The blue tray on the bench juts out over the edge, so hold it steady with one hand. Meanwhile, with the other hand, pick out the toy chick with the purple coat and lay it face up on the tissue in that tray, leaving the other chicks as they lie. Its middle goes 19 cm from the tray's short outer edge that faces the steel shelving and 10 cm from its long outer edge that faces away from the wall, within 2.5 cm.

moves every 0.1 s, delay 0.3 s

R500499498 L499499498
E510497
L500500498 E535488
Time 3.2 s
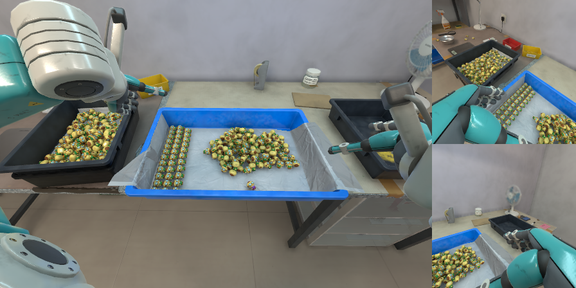C545 R546542294474567570590490543064t510492581i514569582m503570583r492570580l481569568e582525233 L469542323552561560585464462064t510508581i514431582m503430583r492430580l481431568e421533280 E528545

E565478
E586471
E588471
E567478
hold
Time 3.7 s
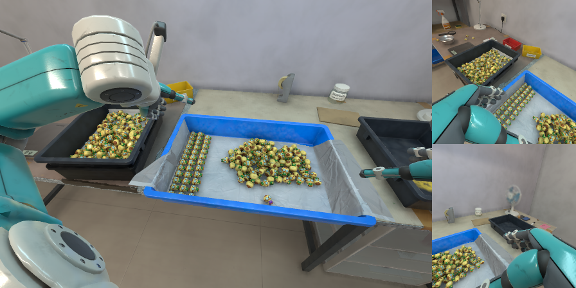C542 R554543286483567572594490532064t510492581i514569582m503570583r492570580l481569568e582527221 L480543323559561553580464452064t510508581i514431582m503430583r492430580l481431568e428534287 E538541

R500500498
hold
hold
hold
hold
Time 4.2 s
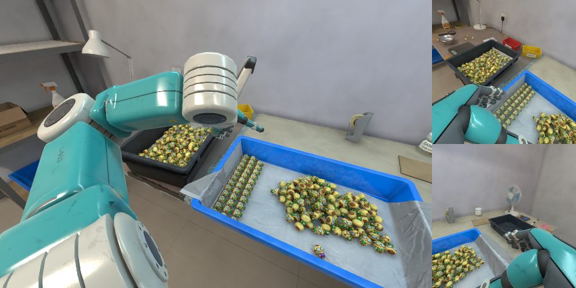C536 R574546267506567574599490501064t510492581i514569582m503570583r492570580l481569568e580529196 L516546326572561532561464429064t510508581i514431582m503430583r492430580l481431568e455536308 E555536

hold
E492504
E468515
E435530
E404543
E387551
E388551
E408542
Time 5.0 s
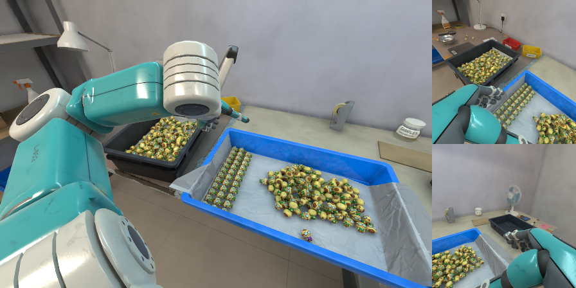C538 R567545270502567574599490506064t510492581i514569582m503570583r492570580l481569568e577528200 L506545325571561536565464433064t510508581i514431582m503430583r492430580l481431568e445535303 E548539

E441527
hold
hold
hold
hold
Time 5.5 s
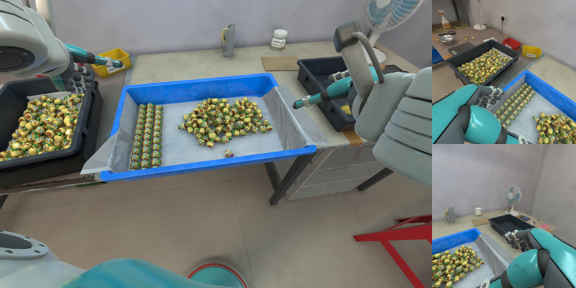C554 R534543301462567564581490558064t510492581i514569582m503570583r492570580l481569568e580526247 L453543315540561568591464478064t510508581i514431582m503430583r492430580l481431568e413533265 E517553

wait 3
Lr500501500
Li501500500r500512501l500504502
Lm501500500r500532493l502522504
Li501500500r501541474l504539493
Li501500500m501500500r502528466l504537473
Lm501500500r501511475l504519469
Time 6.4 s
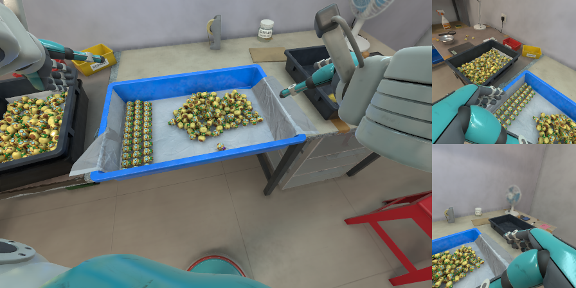C555 R531537305458567561577490563064t510492581i514569582m503570583r492570580l481569568e581520254 L449537314536561570592464484064t510508581i514431582m503430583r492433581l481432568e413528261 E515554

Lr500501487
Lr500500495
Rt500504501i500497501m500495500r500495500l500497502 Lt500495501i500504501m500505500r500500497l500500498
R501501500500499500500t500508501i500492501m500499500r500494500l500496502 L502502501501502500500t500486501i500513501m500512500l500500499
R501502501500497499500t500515502i500492502m500495500r500494500l500495502 L504506504501506499500m500512500
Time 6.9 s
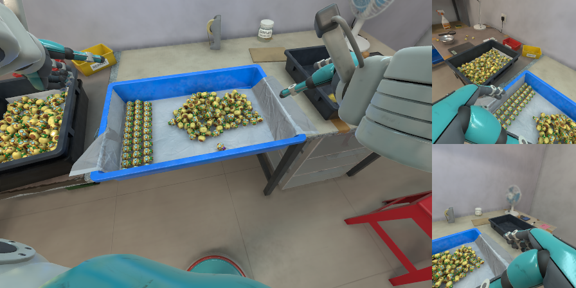C555 R531537305458567561577490563064t510492581i514569582m503570583r492570580l481569568e581520254 L449537314536561570592464484064t510508581i516431582m504430583r493473547l486474542e413528261 E515554

R502503503499495498500t500504500i500496500m500495500r500495500 L506512507501510498500t500496501i500501500m500501500
R502504504499494498500t500502499i500499499r500495500l500497501 L509517511501513498500t501485499i500506500m500506500r500500498l500500499
R502506505499492497500t500499499m500495500l500497502 L512521513501515498500t500497500i500500499m500502500r500500499
R503507506498491496500i500498499m500496500 L514523514502517499500t501484497i499508499m500510498r500500499
R503508506498490496500t500511500i500495501m500496500 L515524513503518500500t499506499i500500499m500501499r500500501
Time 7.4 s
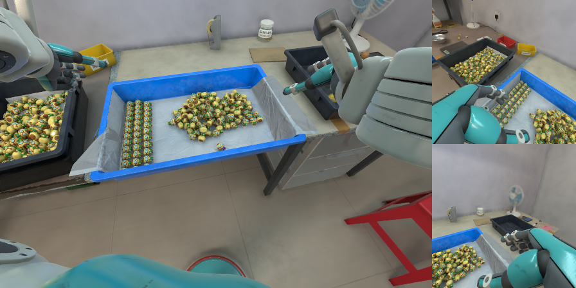C555 R531538306457568559574489567050t510504583i514562584m503564583r492563580l481563570e582521254 L451540317543560568590463476045t510496583i516442583m504441583r493473544l486474540e413533262 E515554

R504509507499489496500t500501500i500498500m500499500 L515524511503518502500m500499500l500500501
R504510507499488496500t500498500 L515524509502518503500
R504511506499488496500 L516524508503518504500t500504500
R504511506500489496500 L517524507503517506500
R504512506500489496500 L517523505503516507500
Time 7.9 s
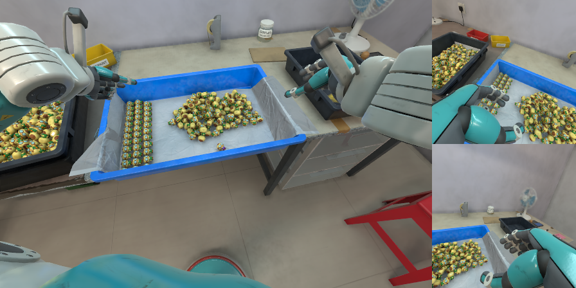C555 R533542310452573549561487578040t510508582i514558583m503559583r492559580l481560572e584524251 L459552324562558553578464449035t510490582i515445582m504446582r493473544l486474539e415541262 E515554

R504513506501488497500 L517522504503516507500
R505513506501488497500 L518521503503516507500
R505514505502489496500 L519520502503516508500
R505515505502489496500 L519519501503516509500
R505517505503489497500 L518518500503516509500
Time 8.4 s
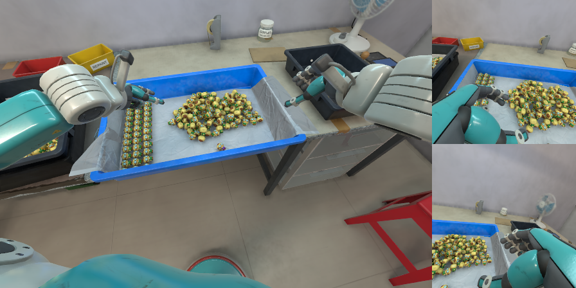C555 R534549314448576538541484590046t510503582i514559583m503559583r492559580l481560572e585527248 L468565328569563535561474425040t510494582i515444582m504444582r493473544l485474540e418548264 E515554

R505518505503489498500 L518517499503516508500
R504519504503489497500 L518517499503516508500
R504521503504489497500 L518516499503515509500
R504523503505489497500 L518514498503515509500
R504524503506489498500 L518513498503515509500
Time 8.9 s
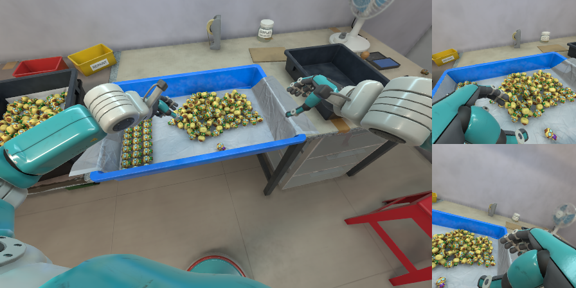C556 R535563316445578530520478595046t510503582i514559583m503559583r492559580l481560572e584536246 L476581327567572518539487409040t510494582i515444582m504444582r493473544l485474540e421560266 E515554

R503527502506490498500 L518512497504516508500
R503529502507491498500 L518512497504516508500
R502531501508491497500 L517511496503516508500
R501533499508492497500 L516510496503516508500
R499532498508493497500 L515510496504516508500
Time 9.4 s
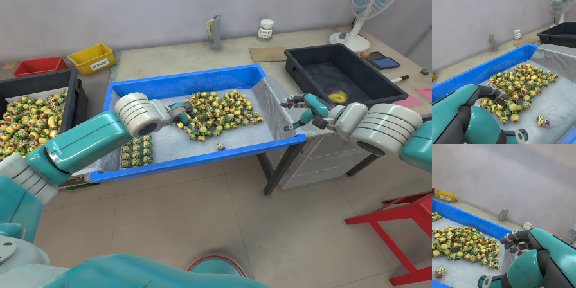C556 R537576318444578526500468595046t510503582i514559583m503559583r492559580l481560572e583540247 L486590327558582505513497401040t510494582i515444582m504444582r493473544l485474540e427564271 E515554

R497530498508494497500 L515509496504515508500
R497526497507496498500 L514508496504514507500
R497521497506497499500 L513507497503513506500
R498514497504498499500 L509505497502510504500
R498509498502499499500 L506503497502506503500
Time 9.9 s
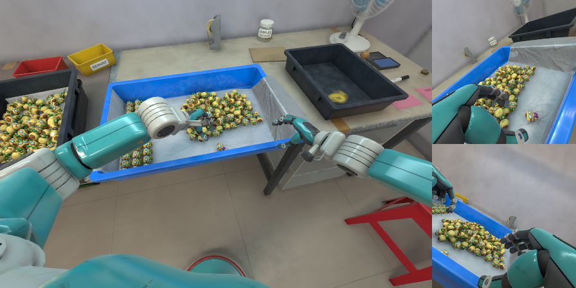C556 R537593318444577529485455588046t510503582i514559583m503559583r492559580l481560572e579551249 L494596325545589495484503401040t510494582i515444582m504444582r493473544l485474540e433566275 E515554

R499504498501499499500 L503501498501503502500
R499501498
hold
hold
hold
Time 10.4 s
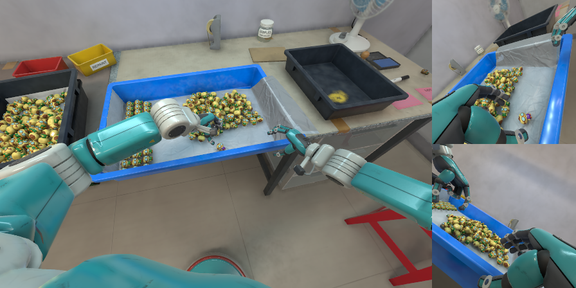C556 R536601318444576532480450584046t510503582i514559583m503559583r492559580l481560572e577557249 L498599324537593492468505405040t510494582i515444582m504444582r493473544l485474540e436566277 E515554

hold
L499499498
R499498498 L499498497
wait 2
R499499498 L500500499
hold
R499502499 L500501499
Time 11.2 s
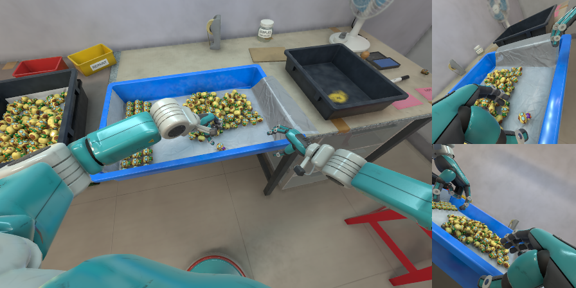C556 R536600318444576532480450584046t510503582i514559583m503559583r492559580l481560572e577557249 L498598324536593492468505405040t510494582i515444582m504444582r493473544l485474540e436566277 E515554

R497507502 L500503500
R495513505500501500500t500504500i500495500m500495500r500495500l500495500 L501506501501501501500
R494517507 L502508503501502503500
R493517507t500504500i500495500m500495500r500495500l500495500 L502511504501502504500
R494514506t500504500i500495500m500495500r500495500l500495500 L502515505501502504500
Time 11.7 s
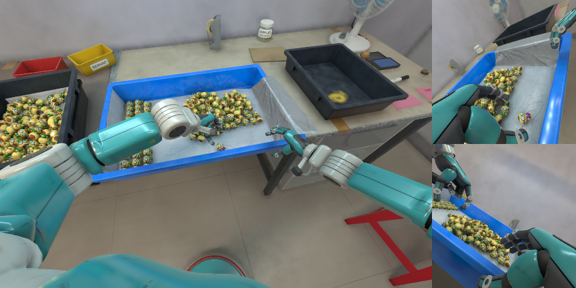C556 R535603319444576532480450584046t510503582i514558583m503559583r492559580l481560572e576558250 L498600324536593492468505405040t510494582i515444582m504444582r493473544l485474540e436566277 E515554

R496509503t500504500i500495500m500495500r500495500l500494500 L502518507501502504500
R498504500t500504500i500495500m500495500r500495500l500495500 L503519508501503505500
Rt500504500i500495500m500495500r500495500l500495500 L503519507502503505500
Rt500504500i500495500m500495500r500495500l500495500 L503517506502503504500
Rt500505500i500495500m500495500r500495500l500495500 L503515505501502504500
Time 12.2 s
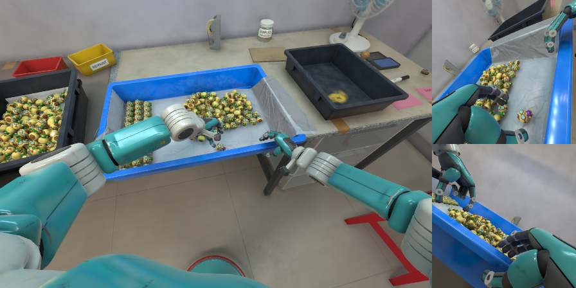C556 R533610322444576532481450585031t510509582i514550583m503550583r492551580l482550572e569563254 L499608328529595492464504407040t510494582i515444582m504444582r493473544l485474540e441568278 E515554

Rt500505500i500495500m500495500r500495500l500495500 L502512504501502504500
Rt500506500i500495500m500495500r500495500l500495500 L501509503
Rt500506500i500499500m500495500r500495500l500495500 L501506502501501501500
Rt500502500m500494500r500495500l501495500 L500503500
Rt500506499i500495499m500499499r500495500l501499500 L500501498500500501500
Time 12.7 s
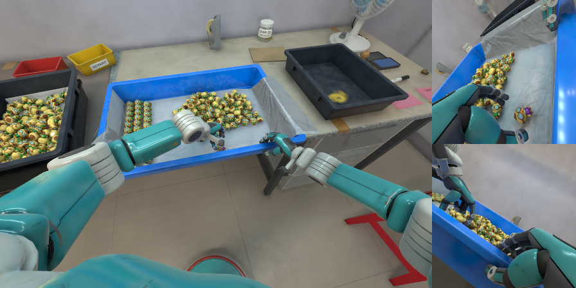C556 R533610322444576533481450585018t510516582i514543583m503543583r492543580l481542572e568563254 L500616331521597493459503409040t510494582i515444582m504444582r493473544l485474540e448569280 E515554

Rt501512496i500492498m500498498r500498499l501498500
Rt502517494i499490497m500497497r500497499 L500499498
Rm500496498r500496499
Rt502514495r501497499l501497499 L500501499500501500500
Ri500491497r501496498 L501506501500503500500
L502510502501503500500
